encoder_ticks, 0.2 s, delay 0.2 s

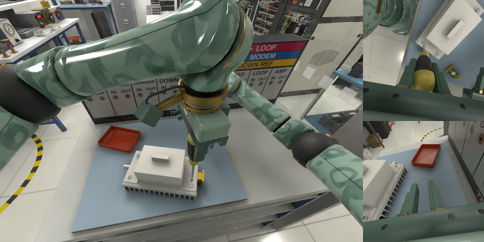R joints 65 26 -49 71 -95 88 86, 569 -53 128, -8 88 -46, 100 10 0, 20. L joints 102 -1 -72 103 148 -135 -105, 338 -63 235, -1 0 -100, 99 16 -1, 29. Torso joints 302. Base. Head -7 44. Camera 162 -10 491, 71 -9 -70, -12 -99 0
2792,2348,1492,2856,963,3048,3025,20,3211,2041,1225,3223,3736,516,854,29,302,0,0,2048,1967,2550

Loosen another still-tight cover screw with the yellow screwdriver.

2791,2346,1491,2852,964,3048,3021,20,3168,2032,1252,3231,3758,441,325,0,303,0,0,2048,1967,2550
